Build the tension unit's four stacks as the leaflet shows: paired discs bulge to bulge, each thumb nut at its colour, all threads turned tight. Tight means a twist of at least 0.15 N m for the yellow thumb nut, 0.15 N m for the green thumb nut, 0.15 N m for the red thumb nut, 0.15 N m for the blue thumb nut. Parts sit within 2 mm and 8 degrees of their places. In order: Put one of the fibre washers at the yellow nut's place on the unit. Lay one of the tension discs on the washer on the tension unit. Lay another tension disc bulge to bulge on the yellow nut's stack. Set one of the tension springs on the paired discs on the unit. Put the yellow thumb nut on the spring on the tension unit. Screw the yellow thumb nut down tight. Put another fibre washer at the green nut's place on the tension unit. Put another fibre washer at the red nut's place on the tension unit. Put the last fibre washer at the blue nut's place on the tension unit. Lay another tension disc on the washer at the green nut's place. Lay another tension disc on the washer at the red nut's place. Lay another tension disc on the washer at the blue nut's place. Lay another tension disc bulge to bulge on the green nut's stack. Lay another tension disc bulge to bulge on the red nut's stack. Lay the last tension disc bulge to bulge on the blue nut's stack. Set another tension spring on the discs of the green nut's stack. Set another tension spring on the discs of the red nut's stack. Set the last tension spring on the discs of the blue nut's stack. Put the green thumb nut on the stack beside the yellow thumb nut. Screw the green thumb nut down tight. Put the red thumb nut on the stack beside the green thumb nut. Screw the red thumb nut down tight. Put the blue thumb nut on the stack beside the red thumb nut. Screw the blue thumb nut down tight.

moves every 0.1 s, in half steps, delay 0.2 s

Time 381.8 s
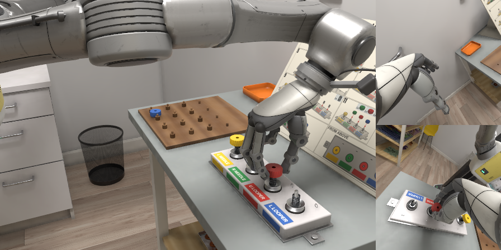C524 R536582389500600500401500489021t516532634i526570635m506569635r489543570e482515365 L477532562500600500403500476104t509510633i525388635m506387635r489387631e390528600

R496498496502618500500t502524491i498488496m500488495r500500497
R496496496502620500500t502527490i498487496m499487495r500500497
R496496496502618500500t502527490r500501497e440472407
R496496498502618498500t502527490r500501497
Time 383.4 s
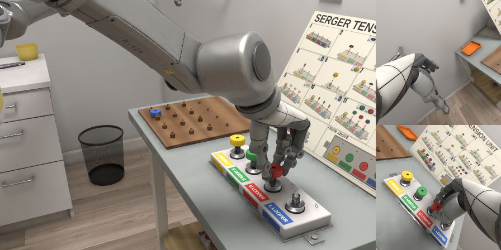C524 R535582389500600499579500562019t516534634i526569635m506568635r489546560e450486334 L477532562500600500403500476104t509510633i525388635m506387635r489387631e391528600

R498498502500566500500t501526490e509556476
R498498502500594500500t501526490e526556491
R498496502502602498500t501527490
R500496502500592498500t501527490
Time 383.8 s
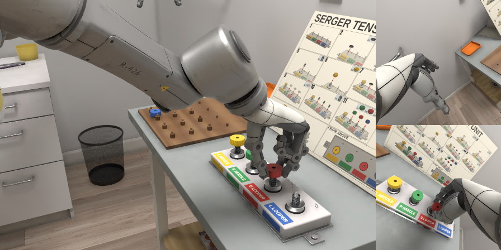C524 R535582389500600500596500528019t516534634i526569635m506568635r489546560e450495327 L477531562500600500403500476104t509510633i525388635m506387635r489387631e391528600

R500496504500562500500t501527490m500488495
Rt501528489
Rt501528489i497488496
Rt501528489
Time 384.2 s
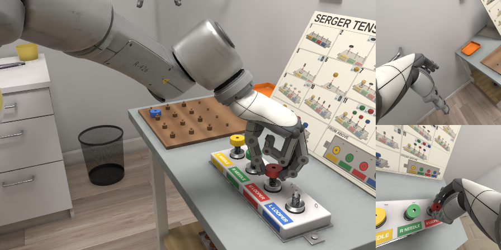C524 R535582389500600501595500469020t516533634i526568635m506569635r489546560e456498331 L477531562500600500403500476104t509510633i525388635m506387635r489387631e391528600

Rt501525491i498490497m500488495
Rt500512497i499495499m500494498
R498496500500502500500t500499500i501500500m499500500
Ri500501500m499500500
Rm500501500
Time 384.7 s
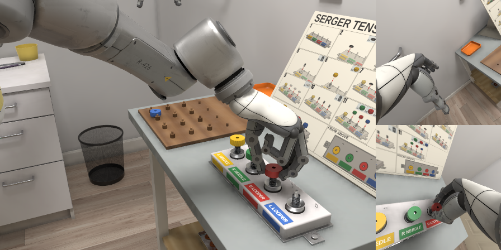C524 R535582389500600501594500467020t516533634i526568635m507569635r489546560e457498332 L477531562500600500403500476104t509510633i525388635m506387635r489387631e390528600

Rt500500499i499501500
Rt500499500i500502500m501502500
Rt499494500i500506500m500505500r500499502
Rt499494500i500508500m500506499r500499505
Ri500505500r500499506
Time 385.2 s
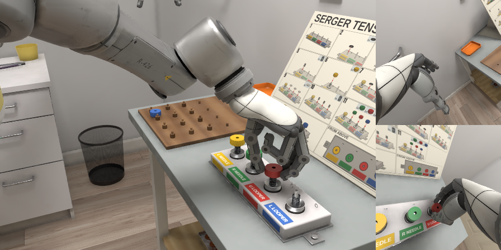C524 R535582389500600501594500466026t515530634i526571635m507572636r489546560e457498332 L477531562500600500403500476104t509510633i525388635m506387635r489387631e390528600

Rt500499500m500501500r500499506
Ri500499500r500499505
Rr500499504
Rr500499503
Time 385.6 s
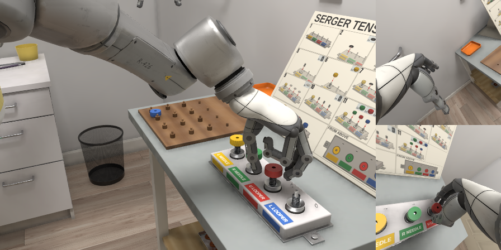C524 R535582389500600501594500466036t514525634i526577635m507577635r489544567e457498332 L477531562500600500403500476104t509510633i525388635m506387635r489387631e390528600

hold
hold
R498484498
R496468502
R489456515500492500500
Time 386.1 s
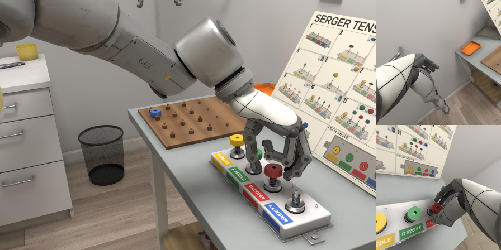C524 R535582389500600501594500466035t514525634i526576635m507577636r489543571e457498332 L477531562500600500403500476104t509510633i525388635m506387635r489387631e390528600

R477460531500484500500
R462472554500476500500
R449490574500472500500e509488516
R440500593500466500500e517488525
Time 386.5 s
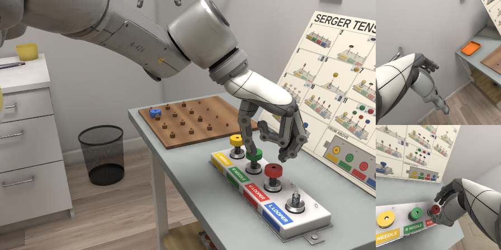C524 R533575392500600501596500471035t514525634i526576635m507577636r489543571e455496332 L477531562500600500403500476104t509510633i525388635m506387635r489387631e390528600

R434502603500462500500e523490533
R429504605500460500500e526494535
R429504605500462500500e530494541
R431504605500462500500e534496547
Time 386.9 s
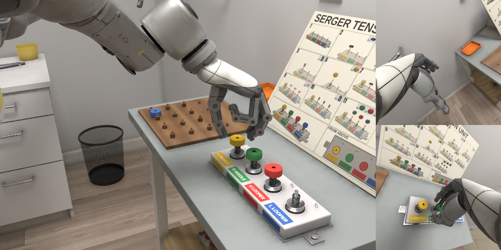C524 R522574410501600500600499493035t514525634i526576635m507577636r489543571e457494335 L477532562500600500403500476104t509510633i525388635m506387635r489387631e390528600

R431508607502460502500e536494552
R431512605502460502500
R431512605502460502500
R431514605500460500500
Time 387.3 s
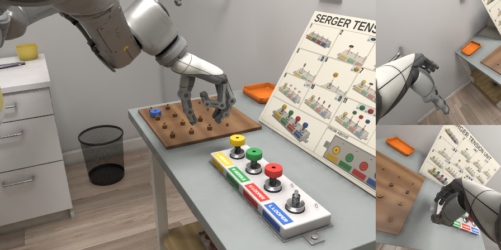C524 R506576435501600500597499524035t514525634i526576635m507577636r489543571e464492344 L477531562500600500403500476104t509510633i525388635m506387635r489387631e391528600

R431516605500462500500e543506576
R431516605502462500500e540506584
R432514603502462500500e536508584
R436514595502464502500e530512581
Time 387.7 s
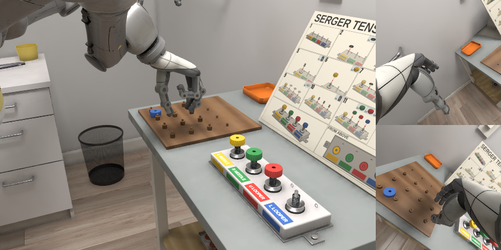C524 R492579456501600499587500550035t514525634i526576635m507577636r489543571e472493359 L477532562500600500403500476104t509510633i525388635m506387635r489387631e391528600

R444512585502468502500e523512575
R453512570502472500500e519514563
R462512556502478500500e516516553
R477516533502486500500
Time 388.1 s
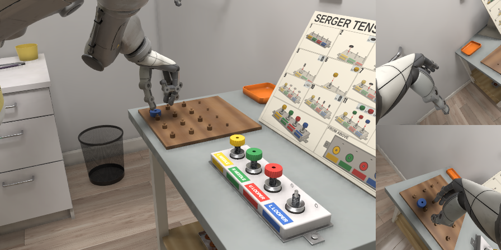C524 R480582476500600500572500569035t514525634i526576635m507577636r489543571e478494376 L477532563500600500403500476104t509510633i525388635m506387635r489387631e391528600

R489518515502492500500
R496514502
R498504500
hold
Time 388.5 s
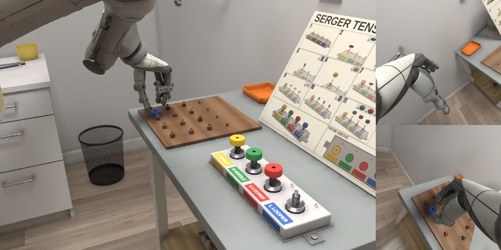C524 R476585482501600500565500576035t514525634i526576635m507577636r489543571e481497384 L477532563500600500403500476104t509510633i525388635m506387635r489387631e391528600

R498498498
hold
hold
hold
hold
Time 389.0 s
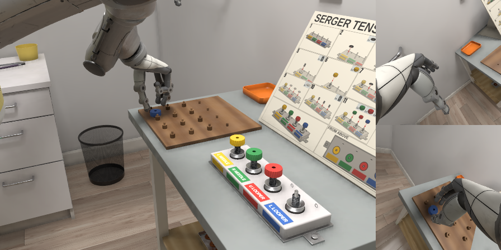C524 R476586482501600500565499576035t514525634i526576635m507577636r489543571e481498384 L477532563500600500403500476104t509510633i525388635m506387635r489387631e390528600

R500508500
R502516500
R502522500498500502500
R500520498
R498516498
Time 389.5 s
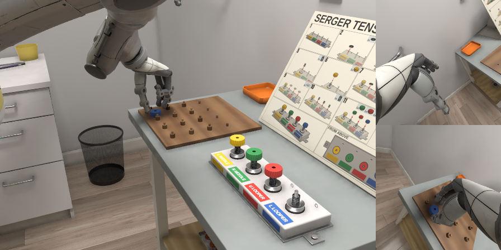C524 R476588483500600500565500576035t514525634i526576635m507577636r489543571e482500384 L477532563500600500403500476104t509510633i525388635m506387635r489387631e390528600

R498512498
R500506498
R500502498
hold
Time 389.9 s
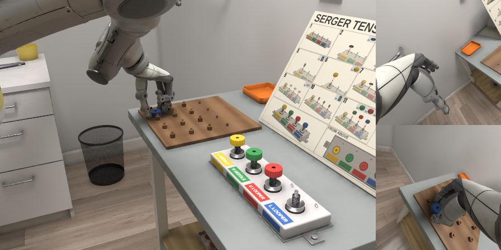C524 R476591483500600500565501576035t514525634i526576635m507577636r489543571e483503385 L477532562500600500403500476104t509510633i525388635m506387635r489387631e390528600

hold
Rt500502500m500498500
Rt501505500i500496501m500494500
hold
Rt501504500i500495500m500494500
Rt501504500i500494500m500494500
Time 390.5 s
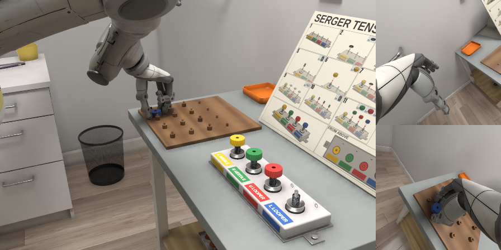C524 R476592483500600500565501576032t515527634i526575635m507574636r489543571e483503385 L477532563500600500403500476104t509510633i525388635m506387635r489387631e390528600

Rt501504500i500493500m500494500
Rt500499500i500494500m500500499
Rt500504499i499498499m500498499
Rt501509498i499498499m500496498r500500499
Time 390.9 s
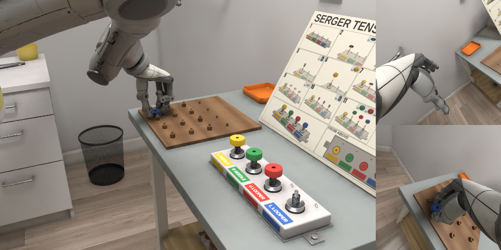C524 R477592483500600500565500576023t515530635i526569636m507568636r489543571e483503385 L477532563500600500403500476104t509510633i525388635m506387635r489387631e390528600

Rt501511497m500495498r500500497
Rt501510498i499496499
Rt501509498r500500497
Rt501509498i499495498r500500497
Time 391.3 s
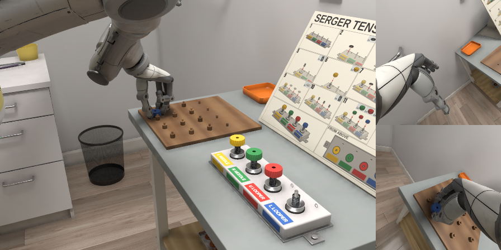C524 R477592483500600500565501576021t515530634i526568636m507568635r489543570e483503385 L477532563500600500403500476104t509510633i525388635m506387635r489387631e390528600

Rt501509498r500500497
Rt501509498r500500497
Rt501510498r500501497
Rt501510498m499495499r500501497
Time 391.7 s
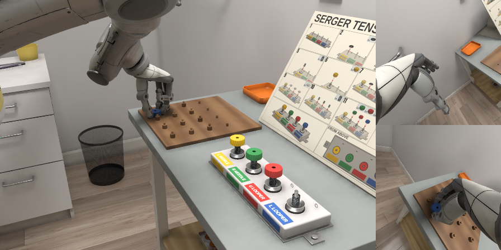C524 R477592483500600500565501576021t515530634i526568635m507568635r489543566e483503385 L477532563500600500403500476104t509510633i525388635m506387635r489387631e390528600

Rt501510498r500501497
Rt501510497m500495498r500501498
Rt501510498
R500492498t500511498m500495498r500502499
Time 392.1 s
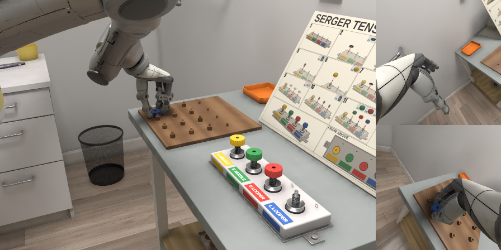C524 R476592483500600500565501576021t515531634i526568635m506567636r489544562e483503385 L477532563500600500403500476104t509510633i525388635m506387635r489387631e390528600

R498482498t500511497
R498474498t500511497i499495499
R500470496t500511497m500494498e490472494
R509466482500496500500t500511497i499494499e485466475
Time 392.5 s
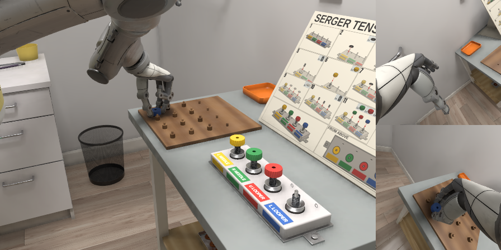C524 R477591483500600500565501576021t515531634i526568635m507567635r489546561e483502385 L477532563500600500403500476104t509510633i525388635m506387635r489387631e390528600

R520462463500490500500t500511497e480466449
R535468436500486500500t500511497e474474419
R546476416500482500500t500511497e468480399
R558480397500478500500t500511497e455478390
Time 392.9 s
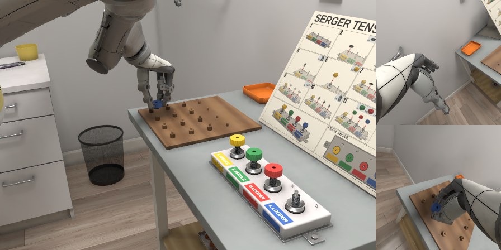C524 R479584480500600499563501578021t515531634i525568636m507567636r489547560e480496380 L477532563500600500403500476104t509510633i525388635m506387635r489387631e391528600

R565480389500476500500t500511497e443468396
R567480385500476500500t500511497e436456415
R567480385500476500500t500511497e437450437
R563480393500478500500t500511497e446452458
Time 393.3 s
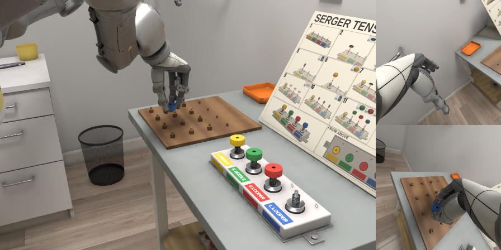C524 R490580460500600500551500586021t515531634i525568636m507567635r489547560e471491358 L477532562500600500403500476104t509510633i525388635m506387635r489387631e390528600

R560482401498480500500t500511497e462480462
R558486403498480500500t500511497e477530443
R559492395496476500500t500511497
R563494385498474500500t500511497
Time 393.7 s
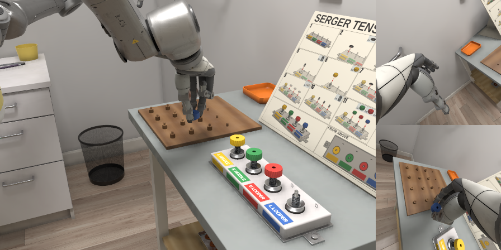C524 R503576438500600501537499593021t515531634i525568636m507567635r489547560e459483346 L477531562500600500403500476104t509510633i525388635m506387635r489387631e390528600

R565494383498472502500t500511497
R565496383498474502500t499511497e503550474
R565498385498474502500t499511497e510540490
R565500387498474500500t499511497i500494498e520536501
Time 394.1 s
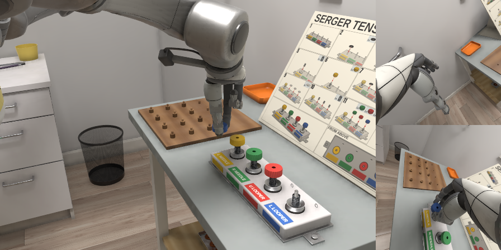C524 R517574416500600501520499598021t515531634i525568636m507567635r489547560e455496332 L477531562500600500403500476104t509510633i525388635m506387635r489387631e390528600

R565500389496474500500t499511497e531536513
R559500395496476502500t499511497e535530522
R552500408498478502500t499512497
R543502426498482502500t499512497
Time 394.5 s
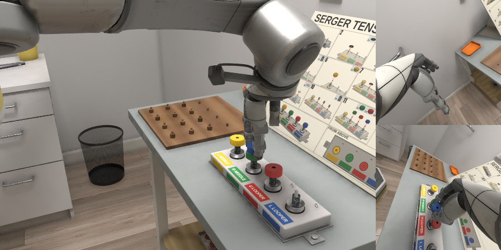C524 R531574392501600501503499600021t515531634i526568636m507567635r489547560e457503330 L477531562500600500403500476104t509510633i525388635m506387635r489387631e390528600

R531508443498486500500t499512497
R518514465498490500500t499512497
R507518484496494500500t499512497
R500514498t499512497
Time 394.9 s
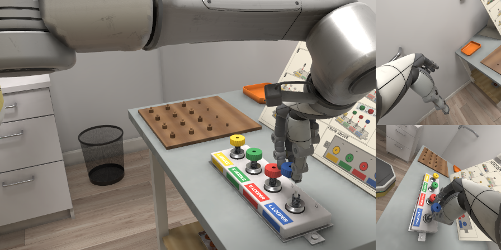C524 R539575377500600501492499600020t515531634i526568636m507567635r489547560e463509334 L477531562500600500403500476104t509510633i525388635m506387635r489387631e390528600

R498508500498498500500t499512497
Rt499512497
Rt499512497
Rt499512497
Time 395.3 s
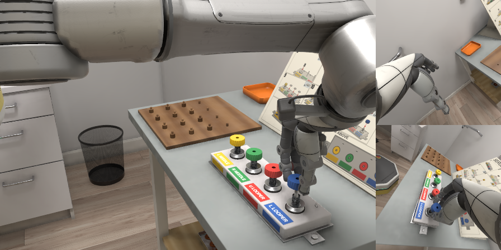C524 R541578374500600500488500599020t515531634i526568636m507567635r489547560e465511335 L477531562500600500403500476104t509510633i525388635m506387635r489387631e390528600

Rt499512497
Rt499512497
Rt499512497
Rt499512497
R496498502t499512497
Rt499512497
Rt499512497
Rt499512497
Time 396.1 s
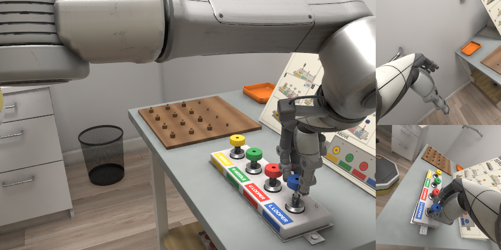C524 R541578374500600500487500599020t515531634i526568636m507567635r489547560e465511335 L477531562500600500403500476104t509510633i525388635m506387635r489387631e390528600

Rt499512497
Rt499512497
Rt499512497
Rt499511497
Rt499511497
Rt499512497
Rt499512497
Rt499512497
Rt499511497
R500498502t499511497m499494497
R500500504t499512497
R498502502t499512497
R498504502t499512497
R498504500t499512497
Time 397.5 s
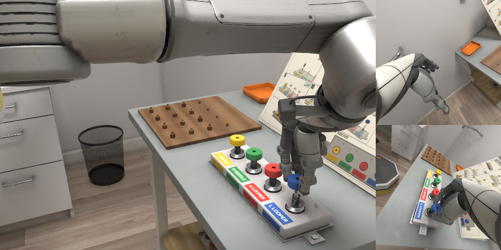C524 R542578374500600500487500599020t515531634i526568636m506567635r489547560e465511335 L477531562500600500403500476104t509510633i525388635m506387635r489387631e390528600

R498504500t499512497
R498506500t499512497
R498508500t499512497
R496506500t499512497
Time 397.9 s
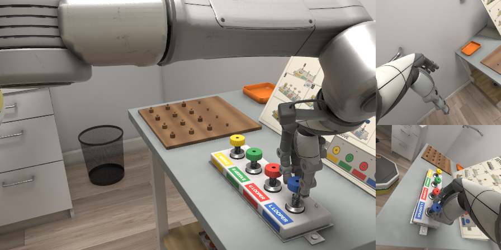C524 R542580374500600500487500599020t515531634i526568636m506567635r489547560e465512335 L477531562500600500403500476104t509510633i525388635m506387635r489387631e390528600

Rt499512497m500495498
Rt499512497
Rt499512497
R498498500500502500500t499514496i498494498m500494498
R498498500500510500500t500517496i498492498m500493498e500494502
R498496500500524500500t500517495e488488491
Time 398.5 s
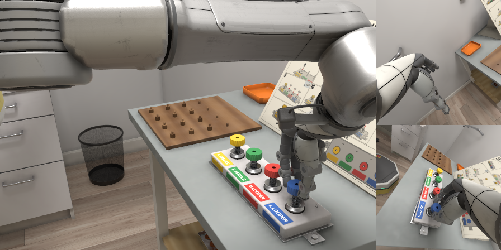C524 R542581374500600500487500599020t515531634i526568635m506566635r489547560e465512335 L477531562500600500403500476104t509510633i525388635m506387635r489387631e390528600

R498496498500560500500t499517495m500493497
R498498498500592500500t499517495i499492497e440462451
R496498496500602498500t499517495
R496498498500596498500t499517495
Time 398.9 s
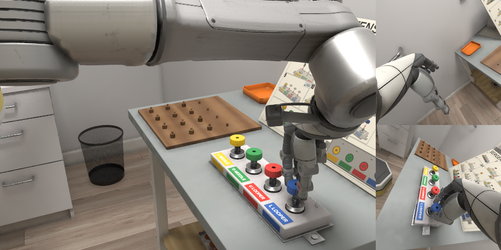C524 R542581374499600499507501600019t515531634i526568636m506566635r489547560e461510332 L478532562500600500403500476104t509510633i525388635m506387635r489387631e390528600

R498498498500586498500t499516495e462448490
R498496500500574498500t499516495
R496496500500566498500t499516495
R496498500500562498500t499516495e488488497
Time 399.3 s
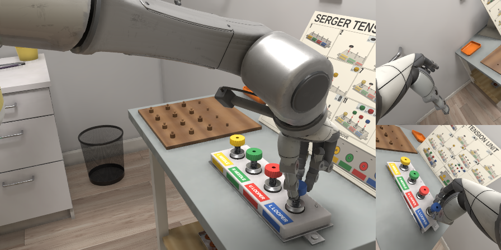C524 R542581374499600499568501573019t515532634i526568635m507566635r489547560e450500325 L477531562500600500403500476104t509510633i525388635m506387635r489387631e390528600

R494498502500566498500t499516495e493524482
R496498502500578498500t499516495e501544480
R496496502500588498500t499516495e516540493
R496496502498600498500t499516495i498491497
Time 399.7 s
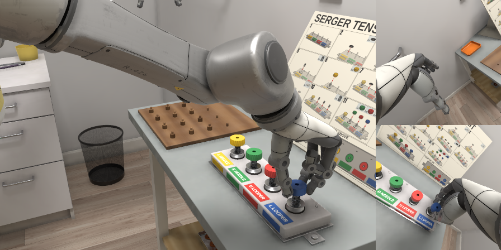C524 R541581374498600500591501541019t515531634i526568635m507566635r489547560e446497324 L478532562500600500403500476104t509510633i525388635m506387635r489387631e391528600

R498496502498612498500t499515495
R498496504498618498500t498515495e571490571
R498496502498618500500t499516495
R498496502498618500500t498516496e578488597
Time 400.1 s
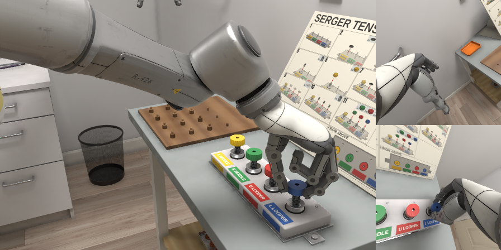C524 R541581374499600501597501478019t516532634i526568635m507567635r489547560e452501326 L477531562500600500403500476104t509510633i525388635m506387635r489387631e390528600

R498496504496618502500t498516496
R498496504496618502500t498516496m500493498e571502605
R498496504498616502500t498517495e563502605
R498496504498602502500t498517495
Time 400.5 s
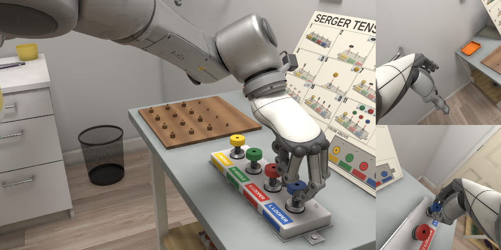C524 R541581374500600501540501408020t515531634i526568635m507566634r489547560e465499342 L477531562500600500403500476104t509510633i525388635m506387635r489387631e391528600

R498496502498582502500t498516495
R498496502498550502500t498516495
Rt498516495
Rt498516495
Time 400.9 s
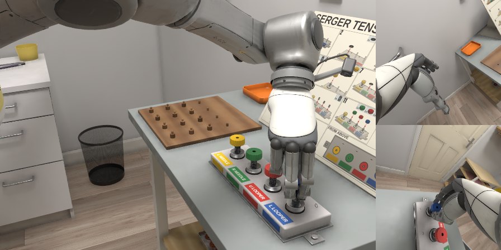C524 R541581374500600501476501403019t515532634i526568635m507566635r489547560e475501358 L477532562500600500403500476104t509510633i525388635m506387635r489387631e390528600

R498496500500500500500t498516496m500492497
Rt498513496i499493498m500494497
R500498502500498500500t499505499i500497499m500498499
R502498502500492500500t500499500i500501500m499500500
R502498500500476500500m499500500
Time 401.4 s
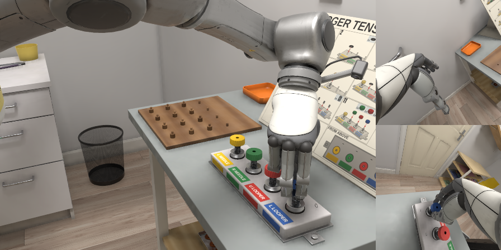C524 R541581374500600500461500408020t515532634i526568635m507566635r489547560e476501360 L477531562500600500403500476104t509510633i525388635m506387635r489387631e390528600

R502498500500458500500t500499500m500500499
R500498500500428500500t500499500i500500499m501500500e476484461
R498498500502402498500t500497500i500502500m501502500
R496498500502386498500t499496500i500504500m501502500e448486420
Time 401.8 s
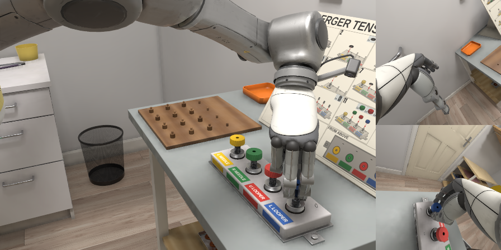C524 R541581375499600500476500403023t515530634i526571635m506569635r489547560e475501358 L477531562500600500403500476104t509510633i525388635m506387635r489387631e390528600

R496500498502382500500t500498500i500503500m500502499
R498500498500382500500i500501500m500501499
R498498498502384500500i500499500e432512411
R496498498504384498500r500499502
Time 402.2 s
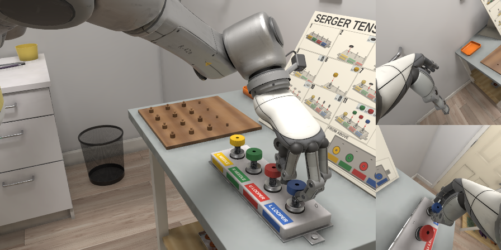C524 R541581375499600500549500413030t515527634i526574635m507572636r489547560e465498342 L477531562500600500403500476104t509510633i525388635m506387635r489387631e390528600

R496498496504384498500m500501500r500499503e435512431
R496500496502390498500r500499502
R498498496502398500500
R500500494502408502500i500501500m500501500r500499503
